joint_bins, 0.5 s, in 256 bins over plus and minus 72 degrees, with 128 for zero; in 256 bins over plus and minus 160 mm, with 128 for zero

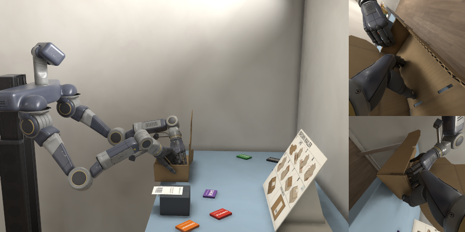R joints 18 48 -36 75 51 -69 -78, 640 -76 905, 60 -3 -80, 6 100 0, 11, tips 12 32 124, 21 59 124, 4 57 125, -13 57 121, -27 59 109. L joints -4 62 8 38 32 -87 -99, 664 80 864, 30 -4 -95, 7 100 -2, 93, tips 11 7 124, 19 -103 124, 4 -98 125, -12 -100 122, -28 -100 105. Torso joints 530. Base. Camera 728 -1708 1486, -5 98 -20, 100 5 -1

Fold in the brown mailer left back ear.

126 144 134 127 130 101 161 82 130 122 128 128 136 129 128 138 128 128 138 128 128 138 128 128 128 128 128 128 128 128 206 128 128 128 128 128 128 128 128 128 128 128 128 128 128 128 128 128 128 128
